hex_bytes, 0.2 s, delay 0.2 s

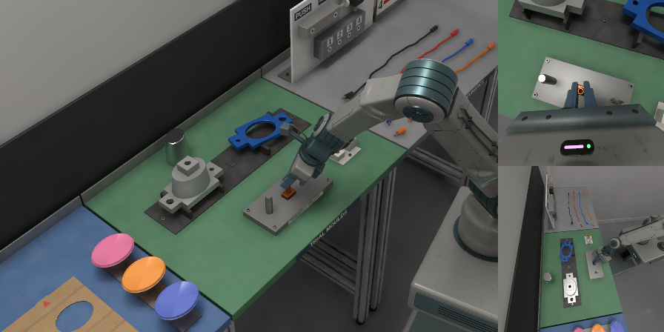R 22 1240 1241, -48 86 18, 35 0 94, 10. Base. Camera 1307, -4 69 72, 100 6 0

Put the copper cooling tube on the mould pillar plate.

7F6800813800800800FFF800800800
